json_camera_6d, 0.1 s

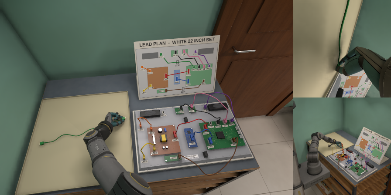R -123 106 847, 70 4 71, -47 -72 51, 2, tips 13 29 104, 13 50 105, 5 37 56. Base. Camera 1601, 0 -59 -81
{"arm": {"position": [-0.123, 0.106, 0.847], "rotation": [-0.536, 0.689, 0.488, -0.467, -0.724, 0.508], "gripper": 0.002, "thumb": [0.013, 0.029, 0.104], "index": [0.013, 0.050, 0.105], "middle": [0.005, 0.037, 0.056]}, "base": [0.000, 0.000, 0.000]}

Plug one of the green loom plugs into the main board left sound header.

{"arm": {"position": [-0.124, 0.101, 0.842], "rotation": [-0.536, 0.689, 0.488, -0.467, -0.724, 0.508], "gripper": 0.000, "thumb": [0.014, 0.039, 0.101], "index": [0.014, 0.041, 0.102], "middle": [0.005, 0.037, 0.055]}, "base": [0.000, 0.000, 0.000]}
